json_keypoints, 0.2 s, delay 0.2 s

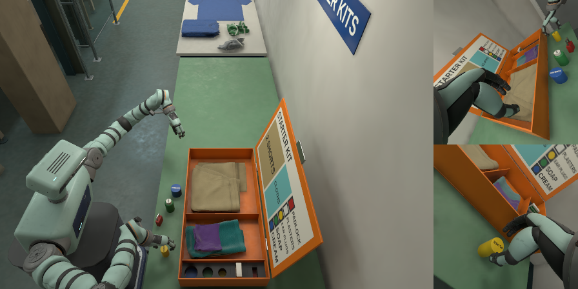R 456 -92 79, 0 0 -100, 100 1 0, 50, tips 13 8 104, 18 71 105, 3 71 105. L 490 419 242, 16 -20 -97, -62 74 -26, 32, tips 13 -17 104, 18 -62 105, 3 -62 105. Base. Camera 677 -549 1238, 1 67 -74, 100 0 0
{"right": {"points": [456.7, -91.9, 198.8, 421.7, -92.3, 78.9, 491.2, -91.8, 78.7], "thumb": [12.8, 8.5, 104.3], "index": [17.6, 70.8, 104.9], "middle": [3.0, 70.5, 105.3]}, "left": {"points": [470.8, 443.0, 357.9, 473.7, 438.1, 235.2, 506.0, 399.3, 248.6], "thumb": [12.9, -17.0, 104.3], "index": [18.1, -61.7, 105.1], "middle": [3.3, -61.9, 105.4]}, "base": [0.0, 0.0, 0.000]}

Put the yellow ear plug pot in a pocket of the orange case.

{"right": {"points": [456.3, -91.9, 175.7, 421.1, -92.2, 55.8, 491.0, -92.3, 55.6], "thumb": [12.9, 8.2, 104.3], "index": [17.5, 71.0, 104.9], "middle": [3.0, 70.7, 105.3]}, "left": {"points": [470.9, 443.0, 358.1, 473.8, 438.2, 235.4, 506.1, 399.3, 248.8], "thumb": [12.8, -16.8, 104.4], "middle": [3.4, -62.0, 105.1]}, "base": [-0.2, 0.0, 0.000]}
